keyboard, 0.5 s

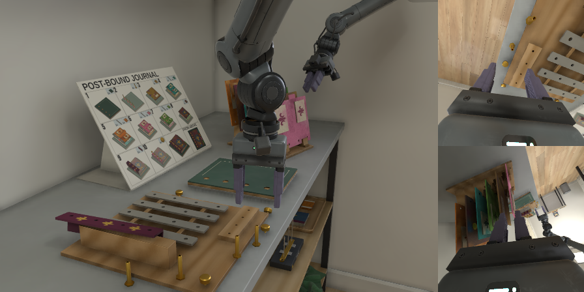R 314 209 1364, -43 63 -65, 71 -21 -67, 19. L 74 320 699, 0 100 0, -97 0 24, 63. Base. Camera 1220, 0 29 96, 100 1 0

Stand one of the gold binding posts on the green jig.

R> a20 f12 w10 L> a3 f15 s19 x39
